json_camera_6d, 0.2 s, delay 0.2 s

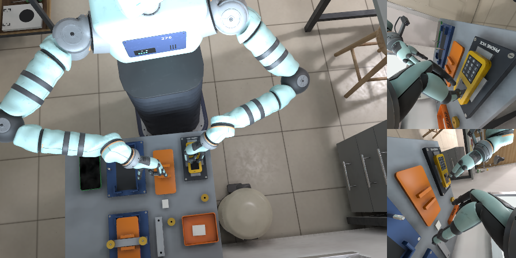R -140 161 1083, 5 70 71, 99 -10 3, 55, tips 12 -7 104, 13 84 105, 5 37 62. L 4 117 1140, 5 69 72, 99 -11 4, 4, tips 13 -27 102, 14 -50 103, 5 -36 61. Camera 1179, 0 -26 -97
{"right": {"position": [-0.140, 0.161, 1.083], "rotation": [-0.098, -0.703, 0.705, 0.994, -0.104, 0.034], "gripper": 0.055, "thumb": [0.012, -0.007, 0.104], "index": [0.013, 0.084, 0.105], "middle": [0.005, 0.037, 0.062]}, "left": {"position": [0.004, 0.117, 1.140], "rotation": [-0.112, -0.711, 0.694, 0.993, -0.114, 0.044], "gripper": 0.004, "thumb": [0.013, -0.027, 0.102], "index": [0.014, -0.050, 0.103], "middle": [0.005, -0.036, 0.061]}}

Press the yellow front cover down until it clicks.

{"right": {"position": [-0.140, 0.161, 1.083], "rotation": [-0.098, -0.703, 0.705, 0.994, -0.104, 0.034], "gripper": 0.055, "thumb": [0.013, -0.006, 0.105], "index": [0.013, 0.086, 0.105], "middle": [0.005, 0.037, 0.062]}, "left": {"position": [0.002, 0.100, 1.146], "rotation": [-0.108, -0.704, 0.702, 0.993, -0.117, 0.036], "gripper": 0.015, "thumb": [0.012, -0.020, 0.104], "index": [0.013, -0.059, 0.106], "middle": [0.005, -0.036, 0.063]}}
